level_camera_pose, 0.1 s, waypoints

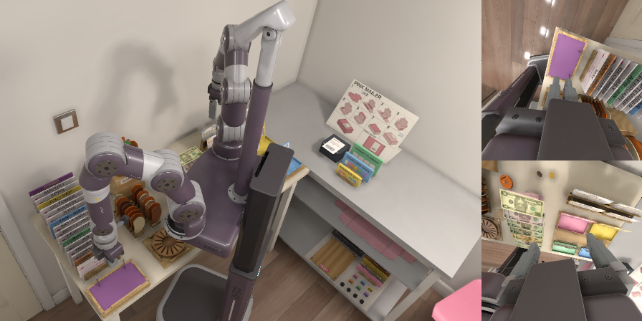R 37 1063 1338, 0 100 0, 34 0 94, 94. L -272 1191 647, 0 100 0, -78 0 63, 11. Base. Camera 1434, 9 71 70, 99 -13 0
R509766584500600500534500594094 L432798412500600500422500563011 B500500500

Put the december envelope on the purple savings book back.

R509766585500600500535500594094 B549494450
